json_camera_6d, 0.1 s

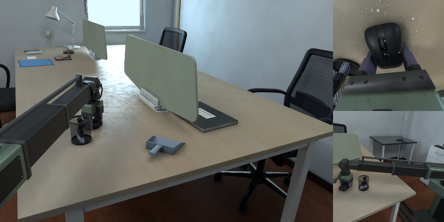R -331 57 1239, -4 93 37, 35 -33 87, 62. Base. Camera 1295, 4 -93 -37
{"arm": {"position": [-0.331, 0.057, 1.239], "rotation": [-0.934, -0.168, 0.314, 0.353, -0.334, 0.874], "gripper": 0.062}, "base": [0.000, 0.000, 0.000]}

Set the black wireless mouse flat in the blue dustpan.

{"arm": {"position": [-0.331, 0.040, 1.232], "rotation": [-0.934, -0.169, 0.313, 0.354, -0.335, 0.873], "gripper": 0.057}, "base": [0.000, 0.000, 0.000]}
